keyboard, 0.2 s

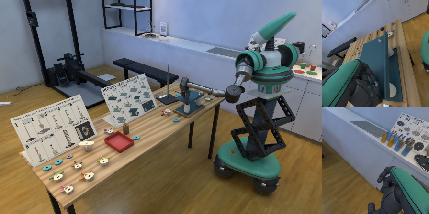R 884 771 2270, -32 94 13, 36 -1 93, 34, tips 16 13 110, 15 80 110, 6 44 74, -10 40 66, -21 39 60. L 207 820 1538, 1 100 0, -26 0 -97, 3, tips 18 -34 106, 18 -59 108, 6 -43 74, -9 -41 66, -21 -39 59. Base. Camera 940, 0 49 87, 100 -1 0

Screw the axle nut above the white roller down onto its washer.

L> w1 e23 x2 thumb 1 -10 -5 index 2 8 -5 middle 0 0 -2 ring 0 0 -2 little 1 0 -1
